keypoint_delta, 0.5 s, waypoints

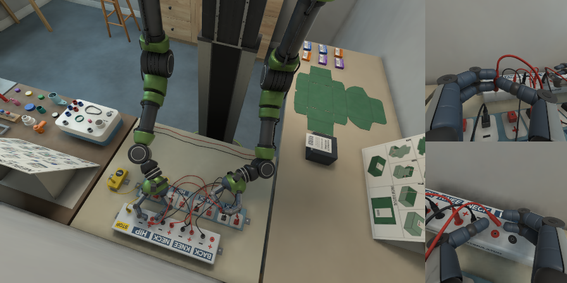R -172 735 122, -7 33 -94, -97 -23 0, 20, tips 0 -19 130, 12 18 131, -12 18 131. L 68 686 141, -46 -2 -89, -89 6 45, 0, tips 0 8 126, 12 -8 130, -12 -9 130. Base. Camera 810, 5 85 52, 100 -6 0

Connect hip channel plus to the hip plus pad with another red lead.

R484468475526579555553561521t500500500i500499500m500500500 L500500500t500485488i500514490m500515490 B500500500
